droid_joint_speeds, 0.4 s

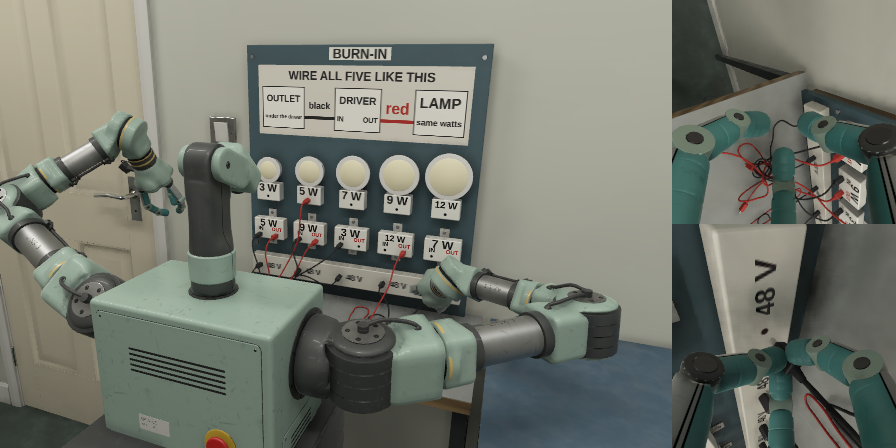R joints 95 58 -98 116 -150 51 82, 619 -221 81, 78 31 -54, -62 39 -68, 4, tips 0 -6 142, 11 4 145, -12 4 144. L joints 138 72 -100 106 -122 113 19, 469 422 275, 55 0 -83, 77 37 51, 24, tips 0 20 146, 17 -10 147, -17 -10 147. Torso joints 196. Base. Camera -505 -367 583, 91 32 -28, 34 -94 2

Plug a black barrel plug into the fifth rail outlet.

[-0.01, -0.05, 0.01, -0.12, 0.07, -0.05, -0.05, 0.95, 0.000, -0.003, 0.003, 0.000, 0.003, 0.000, 0.003, 0.000, -0.002, 0.00, 0.00, 0.00, 0.00, 0.00, 0.00, 0.00, 0.83, 0.000, 0.000, 0.000, 0.000, 0.000, 0.000, 0.000, 0.000, 0.000, 0.000, 0.000, 0.000, 0.000]
